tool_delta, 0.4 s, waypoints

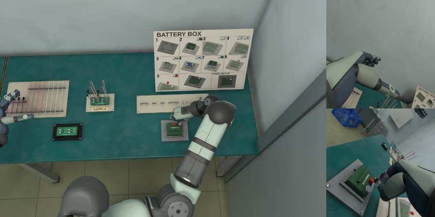R 63 1222 472, -23 97 -1, -97 -23 -3, 0, tips 18 37 68, 14 40 105, 5 37 62, -8 33 55. L -453 893 405, 80 9 59, 58 13 -80, 81, tips 13 10 103, 18 -89 104, 3 -89 105, -11 -90 102. Base. Camera 1279, 0 92 40, 100 0 0

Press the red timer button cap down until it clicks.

R508501436500500500500t500500500i500501500m500499500r500500500 L501502498500500500500 B500500500
